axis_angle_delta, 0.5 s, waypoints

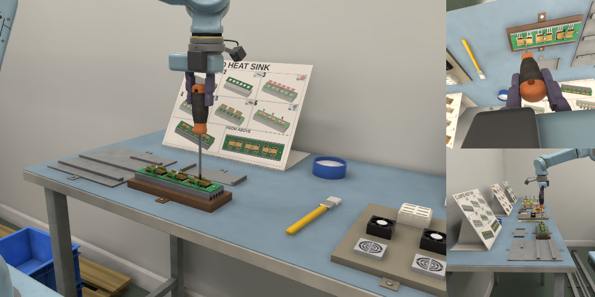R 459 -202 213, 1 0 -100, -5 100 0, 31. Base. Camera -156 -639 335, 81 52 -28, 54 -84 2

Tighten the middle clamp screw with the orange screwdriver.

position: 0.6 0.9 1.8; rotation: -0.01 -0.01 1.00 26.4; gripper: 2.2
base: 0.0 0.0 0.0
